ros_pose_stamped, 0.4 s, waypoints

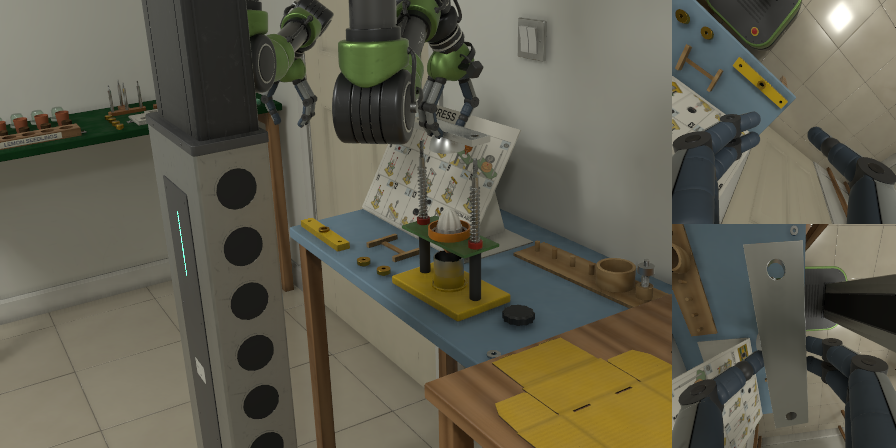R 327 -18 337, -10 0 -100, -99 -6 10, 36, tips 0 -26 144, 12 27 146, -12 27 147. L 223 449 280, 0 0 -100, -62 78 0, 49, tips 0 33 145, 12 -32 146, -12 -32 146. Base. Camera -492 -1212 732, 41 84 -37, 89 -46 -7
right_pose: {position: {x: 0.3272, y: -0.0185, z: 0.3374}, orientation: {x: 0.727, y: -0.685, z: -0.034, w: 0.035}}
right_gripper: {position: 0.0358}
right_thumb: {thumb_x: 0.0000, thumb_y: -0.0260, thumb_z: 0.1444}
right_index: {index_x: 0.0115, index_y: 0.0270, index_z: 0.1463}
right_middle: {middle_x: -0.0115, middle_y: 0.0269, middle_z: 0.1465}
left_pose: {position: {x: 0.2225, y: 0.4486, z: 0.2800}, orientation: {x: 0.328, y: -0.945, z: 0.000, w: 0.002}}
left_gripper: {position: 0.0485}
left_thumb: {thumb_x: 0.0000, thumb_y: 0.0334, thumb_z: 0.1451}
left_index: {index_x: 0.0115, index_y: -0.0322, index_z: 0.1464}
left_middle: {middle_x: -0.0115, middle_y: -0.0323, middle_z: 0.1462}
base: {forward: 0.0000, left: 0.0000, turn_left: 0.000}

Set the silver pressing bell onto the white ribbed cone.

right_pose: {position: {x: 0.2956, y: -0.0165, z: 0.3247}, orientation: {x: 0.730, y: -0.682, z: -0.035, w: 0.037}}
right_gripper: {position: 0.0211}
right_thumb: {thumb_x: 0.0000, thumb_y: -0.0015, thumb_z: 0.1349}
right_index: {index_x: 0.0115, index_y: 0.0061, index_z: 0.1394}
right_middle: {middle_x: -0.0115, middle_y: 0.0050, middle_z: 0.1395}
left_pose: {position: {x: 0.2217, y: 0.4481, z: 0.2804}, orientation: {x: 0.328, y: -0.945, z: -0.001, w: 0.001}}
left_gripper: {position: 0.0486}
left_thumb: {thumb_x: 0.0000, thumb_y: 0.0333, thumb_z: 0.1456}
left_index: {index_x: 0.0115, index_y: -0.0321, index_z: 0.1465}
left_middle: {middle_x: -0.0115, middle_y: -0.0319, middle_z: 0.1463}
